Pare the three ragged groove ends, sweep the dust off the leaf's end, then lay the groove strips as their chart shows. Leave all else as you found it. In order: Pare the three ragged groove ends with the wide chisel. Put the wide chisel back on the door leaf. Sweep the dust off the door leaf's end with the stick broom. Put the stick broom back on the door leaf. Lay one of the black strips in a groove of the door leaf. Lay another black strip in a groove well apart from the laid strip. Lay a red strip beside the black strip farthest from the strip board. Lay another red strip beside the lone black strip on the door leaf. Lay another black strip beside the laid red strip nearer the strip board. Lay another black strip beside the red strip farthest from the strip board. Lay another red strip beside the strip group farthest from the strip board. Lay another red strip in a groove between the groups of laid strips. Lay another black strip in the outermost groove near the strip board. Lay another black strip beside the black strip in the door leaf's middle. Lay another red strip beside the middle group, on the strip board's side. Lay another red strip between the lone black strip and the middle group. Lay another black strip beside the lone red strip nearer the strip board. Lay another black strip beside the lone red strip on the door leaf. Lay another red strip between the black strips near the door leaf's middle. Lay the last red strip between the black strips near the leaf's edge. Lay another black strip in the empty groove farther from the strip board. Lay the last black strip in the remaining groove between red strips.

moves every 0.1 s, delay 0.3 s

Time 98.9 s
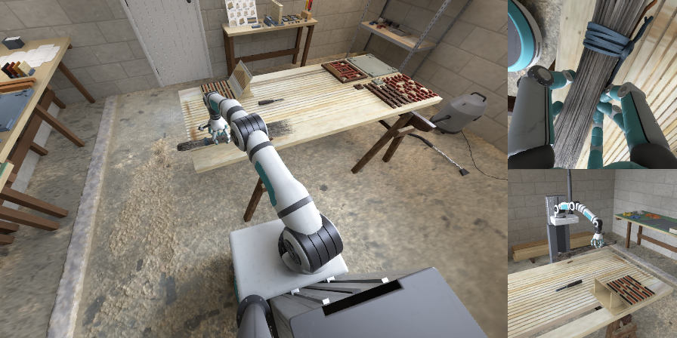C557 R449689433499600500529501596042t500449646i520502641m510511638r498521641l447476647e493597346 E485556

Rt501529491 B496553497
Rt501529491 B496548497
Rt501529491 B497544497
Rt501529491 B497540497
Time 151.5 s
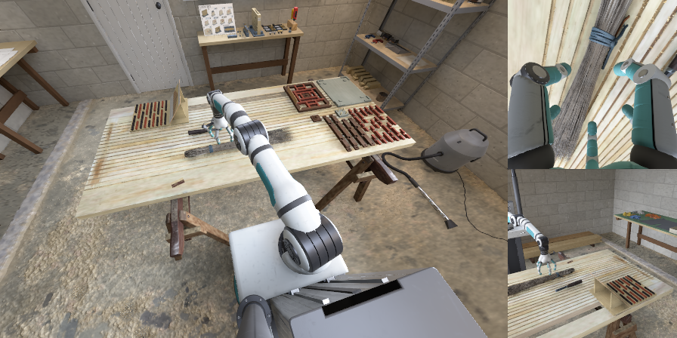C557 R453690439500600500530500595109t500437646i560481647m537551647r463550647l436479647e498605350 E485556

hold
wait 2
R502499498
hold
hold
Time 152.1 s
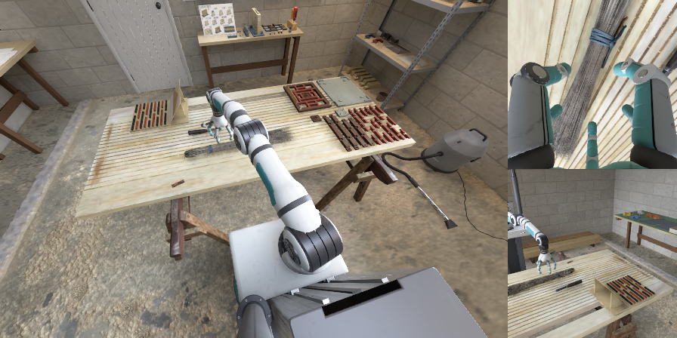C557 R452688439500600500530500595109t500437646i560481647m537551647r463550647l440481647e498605349 E485556

hold
Rt500499500i501500500m501501500r499501500l499499500
Rt500494501i510497500m504505501r496506501l491497500
Rt500485502i530490497m509513502r491513502l470490496
Rt500476500i544486488m513518500r488517500l457486488
Rt500480499i538487484r489516499l462488484
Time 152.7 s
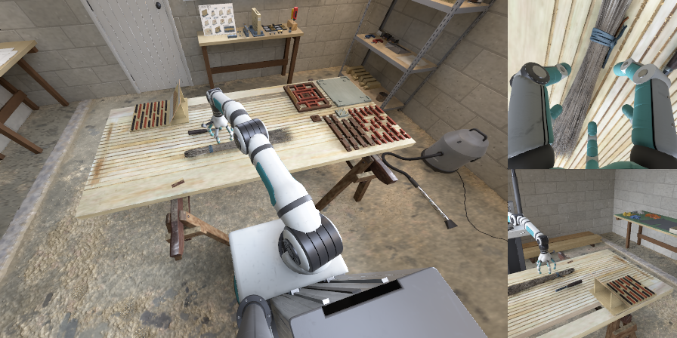C557 R453688439500600500530500595109t500437646i560481647m537551647r463550647l440481647e498604349 E485556

Rt500490498i520493488m507510498r493510498l479493488
Rt500496499i511496491l491497493
Rl495498496
Rt500499500l496499497
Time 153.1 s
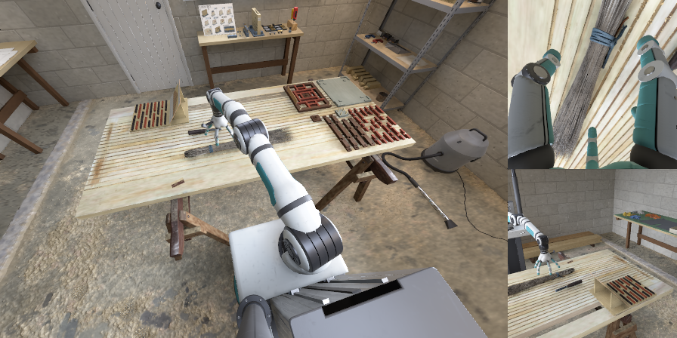C557 R453688439500600500530500595148t500416648i596469641m548566648r452565648l404469641e498604349 E485556

R504499498t500507500m498497500r501498500
R510498495500499500500t500510500m496494500r504495500l499500499
R519497491500498500500t500512500m494492500r505493500
R530496487500496500500t500510500m494492500r506492500
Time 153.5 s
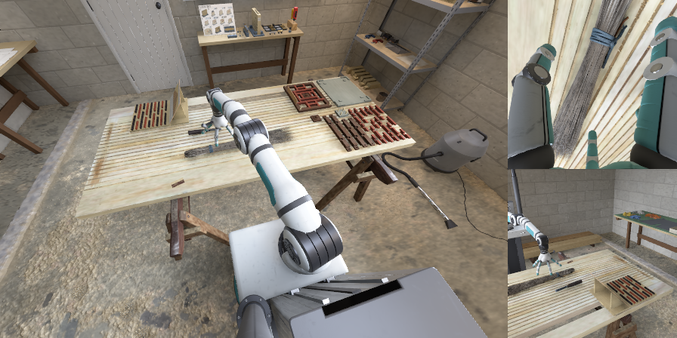C557 R453688439500600500530500595158t500409646i612463630m553573646r448572647l388464630e498604349 E485556

R538496484500495500500t500507500m494492500r506492500
R544496481500495500500t500505500m494492500r506491500
R549496479500495500500t500504500m494491500r506491500
R551495477500494500500t500505500m494491500r506491500
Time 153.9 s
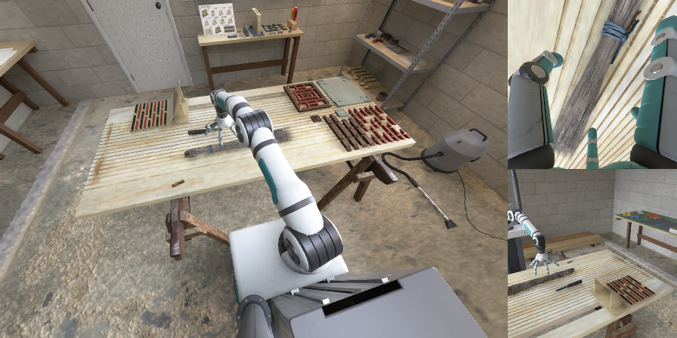C557 R460688436500600500526500596141t500423647i613463629m546564647r453565647l387464629e501592348 E485556

R552495477499494500500t500506500m493491500r507491500
R552495478499494500500t500507500m493491500r507491500
R551496479500494500500t500508500m493491500r507491500
R551496478500494499500t500508500m493491500r507491500
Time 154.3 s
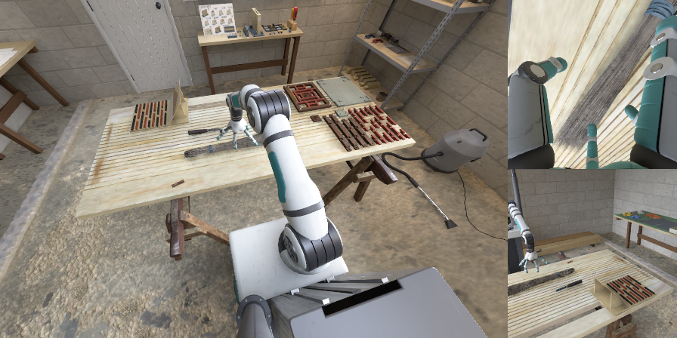C557 R480687427499600501518499598119t500430647i613463629m539554647r461554647l387464629e511573343 E485556

R551496478499494499500t500508500m493490500r507491500
R551495478499494500500t500508500m493490500r507491500
R551496478500494500500t500509500m493490500r507490500
R552496478500494499500t500510500m493491500r507490500
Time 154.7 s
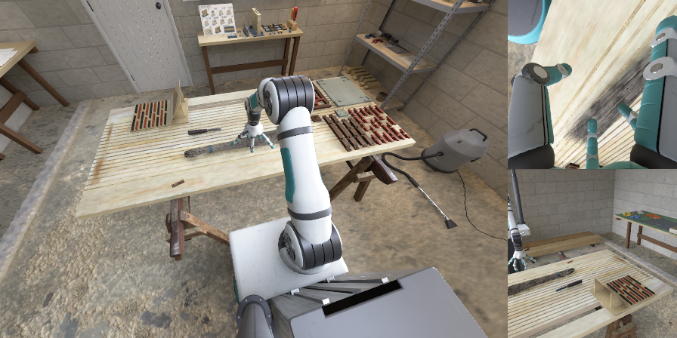C557 R502685417499600500509500600095t500439647i613463629m531543647r469543647l387464629e521562337 E485556

R551496478500494499500t500510500m493491500r507490500
R551496478500494500500t500510500m493491500r506491500
R551496478499494500500t500511500m493490500r506491500
R551495478499494499500t500511500m493490500r507491500
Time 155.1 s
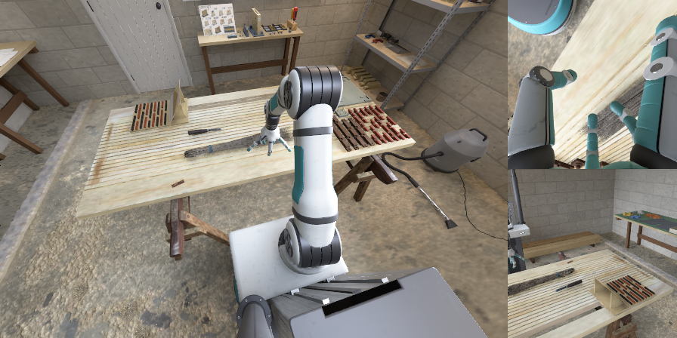C557 R524684408499600500499500600068t500451647i613463629m522531647r477532647l387464629e531554331 E485556

R550496478500494499500t500511500m497495500r504495500
R550496478500494499500t500511499m497495499r504494499
R551496479500494499500t500511499m498496499
R551496478500494500500t500511500
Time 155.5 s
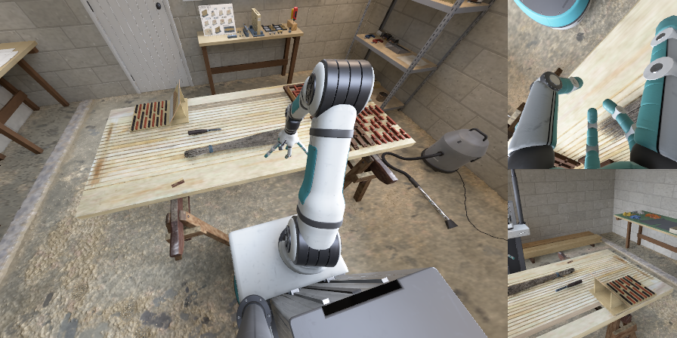C557 R546682398499600500490500600041t500464647i613463629m514520647r485521647l387464629e541549325 E485556

R550496478500494500500t500501499m498497499r502497499l501500501
R550496478500494499500t500499500m499500500r501499500l500499500
R550496478500494499500t500502500l500499500
R548496479500494499500t500503499m499499499r501499499l501500501
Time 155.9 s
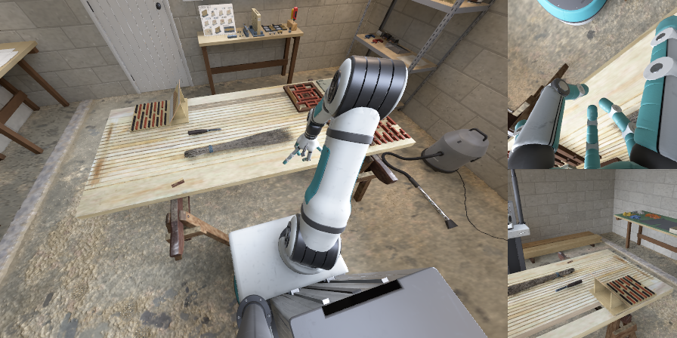C557 R568681389499600500481500598024t500478646i613463629m511515646r489515647l387464629e549546319 E485556

R545496480499494499500t500500501m500500501r500500501l500501500
R534496485499496499500t500501501r500500501
R522498490500498500500t500502499m500499499r501499499
R510499495t500502500m501500500r500500499
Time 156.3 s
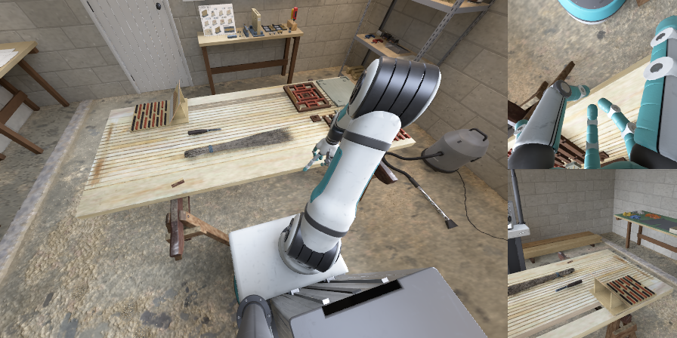C557 R589679380499600500472499596021t500480646i613463629m510514646r490514646l387463629e557545315 E485556

R503499498t500501500
R500499499500500499500r499501501
Rm500501500
hold
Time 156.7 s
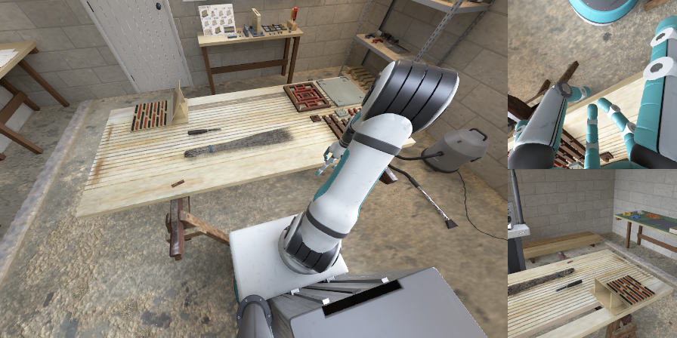C557 R600679375499600500468500595019t500482646i613463629m510514646r490513646l387464629e562545313 E485556

B498504499
B493510498
B487518497
B482525496
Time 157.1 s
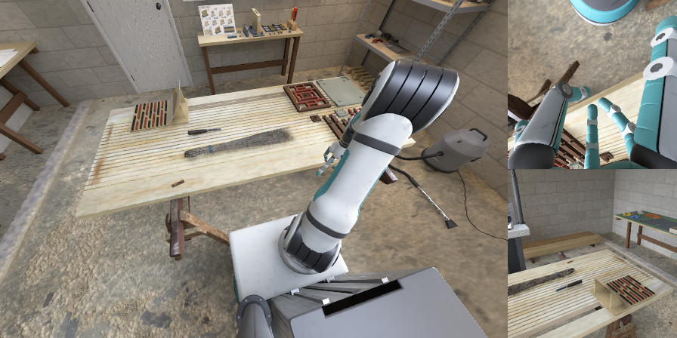C557 R600679375500600500467500595020t500482646i613463629m511515646r489515647l387464629e562545313 E485556

B478532494
B474537492
B471542492
B469545491
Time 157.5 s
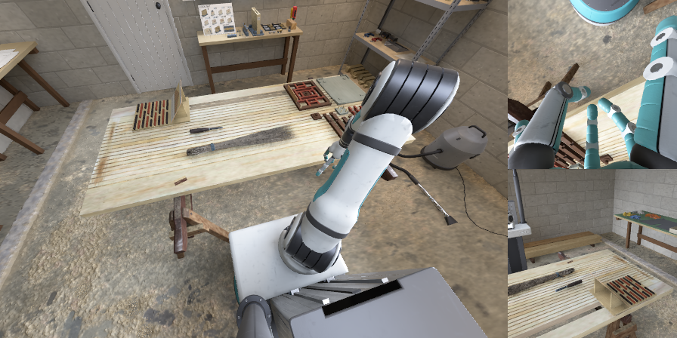C557 R600679374500600500467500595020t500482646i613463629m511515646r489515647l387464629e561545312 E485556

B467548491
B466549490
B466549490
B467548491
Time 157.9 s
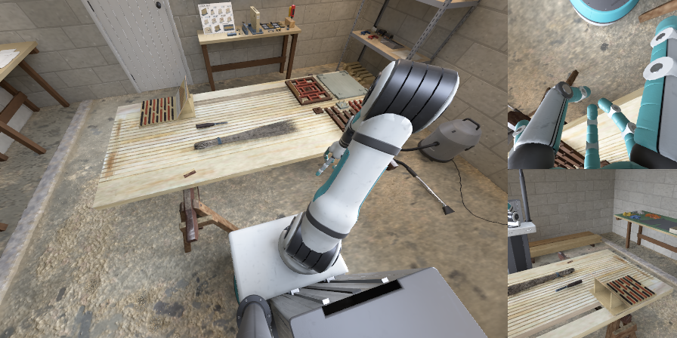C557 R600679375500600500467500595020t500482646i613463629m511515646r489515647l387464629e561545312 E485556

B469545492
B472541492
B475537492
B478531494
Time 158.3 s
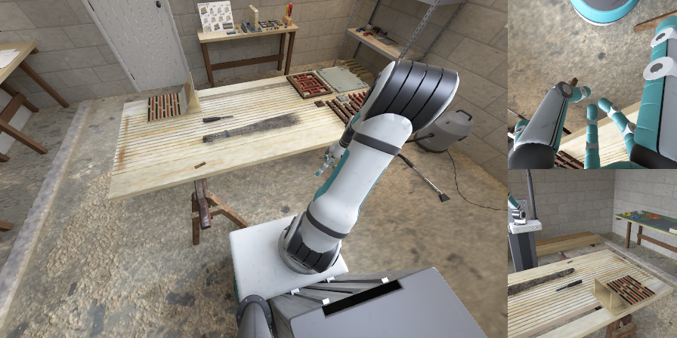C557 R600679375500600500468500595020t500482646i613463629m511515646r489515647l387464629e562545313 E485556

B483524496
B488517497
R501500501 B493510498
B497504499
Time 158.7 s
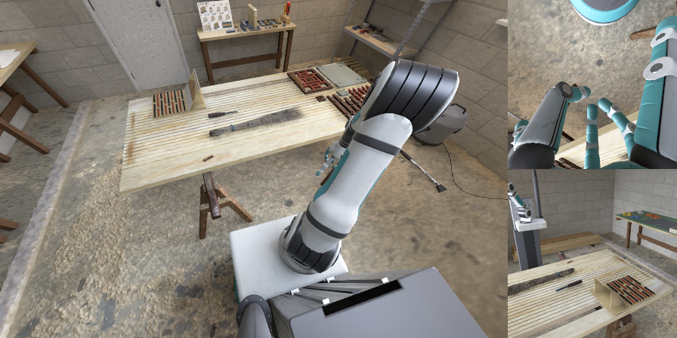C557 R600678375500600500468500595020t500482646i613463629m511515646r489515647l387464629e562545313 E485556

B499504497
B497509494
B494516492
B492522489
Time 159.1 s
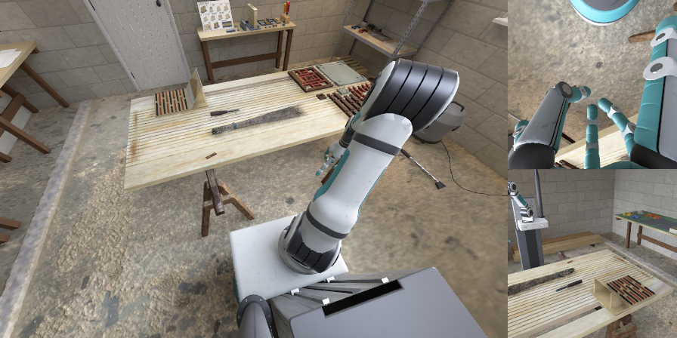C557 R600678375500600500468500595020t500482646i613463629m511515646r489515647l387464629e562545313 E485556

B491527486
B489532483
B487537480
B486541478
